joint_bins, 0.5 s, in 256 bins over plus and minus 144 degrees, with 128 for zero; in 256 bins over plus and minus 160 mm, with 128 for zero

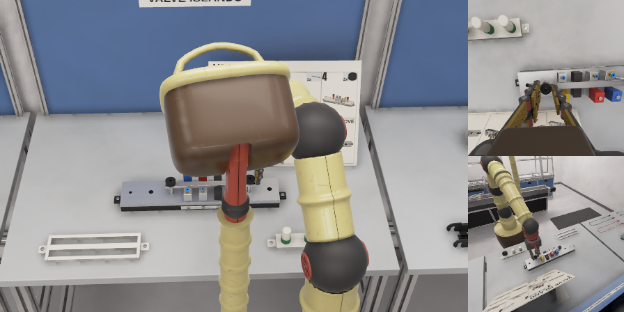R joints -9 5 28 92 0 55 -167, 565 87 100, 0 0 -100, 7 100 0, 26. Torso joints 124. Base. Camera -616 262 1386, 69 -8 -72, -10 -99 1

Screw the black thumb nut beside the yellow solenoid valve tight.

128 128 128 128 128 128 138 35 128 128 128 128
